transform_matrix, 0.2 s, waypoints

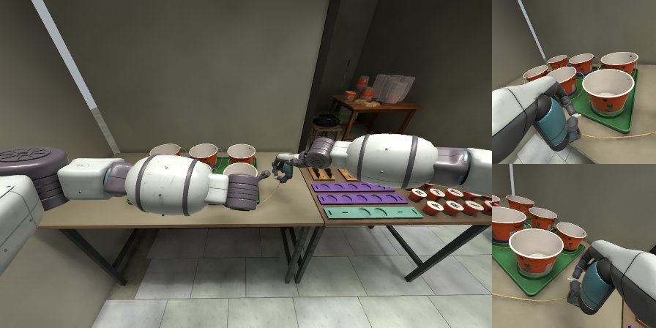R 809 -145 927, 2 26 -97, 94 31 10, 0, tips 25 45 134, 28 70 135, 9 56 78. L 677 53 929, 30 -14 -94, -66 -74 -10, 0, tips 24 -44 133, 28 -68 136, 9 -55 79. Base. Head 0 35. Camera 222 0 1415, 82 0 -57, 0 -100 0
right matrix: -0.329 0.944 0.018 0.809 0.914 0.314 0.255 -0.145 0.235 0.101 -0.967 0.927; gripper: 0.000; thumb: 0.025 0.045 0.134; index: 0.028 0.070 0.135; middle: 0.009 0.056 0.078
left matrix: 0.688 -0.662 0.298 0.677 -0.654 -0.743 -0.139 0.053 0.314 -0.100 -0.944 0.929; gripper: 0.000; thumb: 0.024 -0.044 0.133; index: 0.028 -0.068 0.136; middle: 0.009 -0.055 0.079
base: 0.000 0.000 0.000
head: 0.002 0.610

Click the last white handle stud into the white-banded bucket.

right matrix: -0.329 0.944 0.018 0.815 0.912 0.313 0.264 -0.140 0.243 0.103 -0.964 0.925; gripper: 0.001; thumb: 0.025 0.048 0.132; index: 0.028 0.065 0.133
left matrix: 0.692 -0.659 0.295 0.685 -0.653 -0.746 -0.134 0.058 0.308 -0.100 -0.946 0.927; thumb: 0.025 -0.053 0.129; index: 0.029 -0.060 0.131; middle: 0.009 -0.056 0.079
